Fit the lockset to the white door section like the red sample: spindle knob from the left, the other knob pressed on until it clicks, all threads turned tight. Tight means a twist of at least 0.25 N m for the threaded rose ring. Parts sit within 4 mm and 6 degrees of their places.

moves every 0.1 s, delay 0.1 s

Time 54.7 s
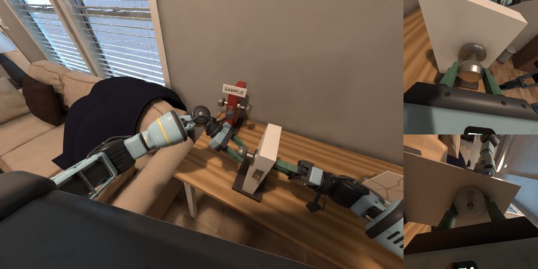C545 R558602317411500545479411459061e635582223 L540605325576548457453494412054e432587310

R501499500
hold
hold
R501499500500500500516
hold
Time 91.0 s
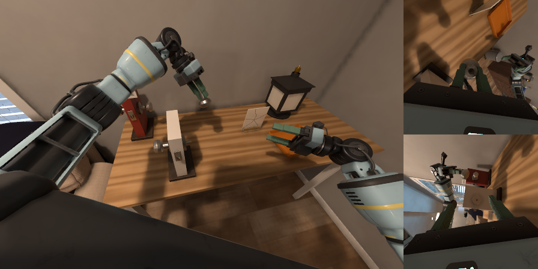C545 R558583337410503543520592535080e618600238 L502573374555582485568445452024e431550321

R483480523515499495500 L513494495490488498500
R484481521516499494500 L515493494488486498500
R486484518516499493500 L516492493488486497500
R489487514516499492500 L515493493488486497500
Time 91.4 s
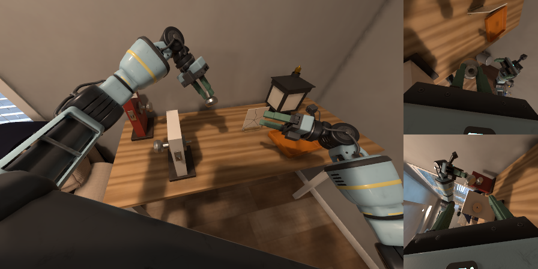C545 R551575346409500541525580555080e612598249 L508571372560578484574437474024e433551320

R490490511517499492500 L515493493488486497500
R491491510516500491500 L515492493488486498500
R491492509516500491500 L516493493488486498500
R492491509516499491500 L516492494489486497500
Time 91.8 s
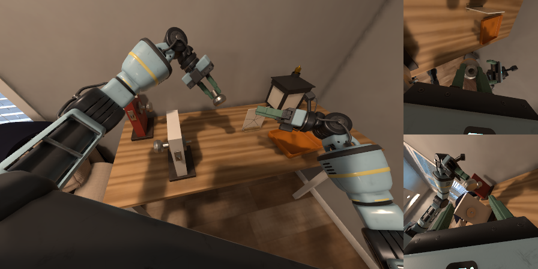C545 R547570351409502540533560573080e608596256 L515568369567573484574433502024e433552320

R492493509516499491500 L516493494489486497500
R492491509515500492500 L516493494488486497500
R492493509514500492500 L515493494489487498500
R493493507513500493500 L513494495491489498500
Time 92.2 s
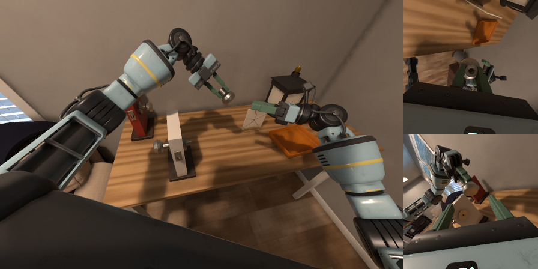C545 R543567355408503540538537584080e605594261 L522565367573567486568432528024e433554320

R494495505510500494500 L510495496493491498500
R497498503505500497500 L505498498496495499500
hold
R500500500500500500500
